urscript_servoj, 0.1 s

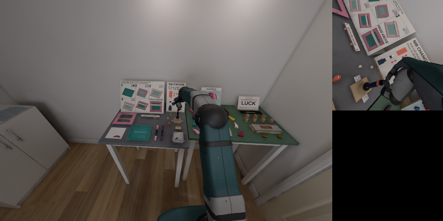R joints -3 38 71 32 -16, 760 38 134, 5 -17 -98, 96 27 0, 0, tips 17 36 106, 19 54 108, 7 45 63. Torso joints 520. Camera 27 170 666, 80 -3 -60, -4 -100 0
servoj([-0.0468, 0.6676, 1.2472, 0.5603, -0.2852])
rq_move(255)
set_thumb([0.017, 0.036, 0.106])
set_index([0.019, 0.054, 0.108])
set_middle([0.007, 0.045, 0.063])
set_torso([0.520])

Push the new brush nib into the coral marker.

servoj([-0.0469, 0.6682, 1.2475, 0.5593, -0.2852])
set_thumb([0.018, 0.043, 0.102])
set_index([0.020, 0.047, 0.103])
